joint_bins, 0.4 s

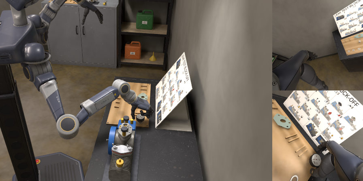R joints 65 58 -76 94 43 -70 25, 550 -318 41, 0 0 -100, 100 -6 0, 62, tips 15 8 124, 24 85 125, 6 85 125, -10 40 66, -21 39 60. L joints 71 101 -42 103 91 -103 35, 422 298 359, 0 0 -100, -100 0 0, 96, tips 15 12 123, 21 -106 124, 4 -106 125, -13 -107 122, -28 -104 102. Torso joints 618. Base. Camera 155 -1294 887, 29 79 -55, 95 -32 4

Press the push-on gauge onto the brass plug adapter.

128 127 127 128 127 129 128 157 128 131 128 128 126 128 128 126 128 128 128 128 128 128 128 128 128 128 128 128 128 128 255 128 128 128 128 128 128 128 128 128 128 128 128 128 128 128 128 128 128 128
